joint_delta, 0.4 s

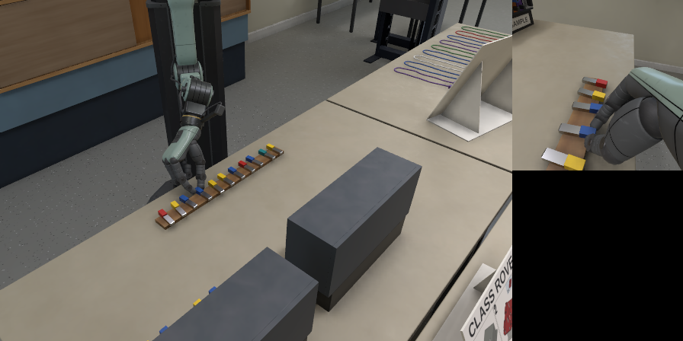R joints -8 -6 118 -21 -71 71, 582 19 26, 40 29 -87, 59 -81 0, 0, tips 20 42 148, 22 69 150, 8 52 87, -14 48 76. Torso joints 617. Base. Camera 1484 89 754, -79 9 -60, 11 99 0

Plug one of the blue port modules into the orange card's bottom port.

R494514524499463491500t502517495i503484494m500500494r500501495 B500500500
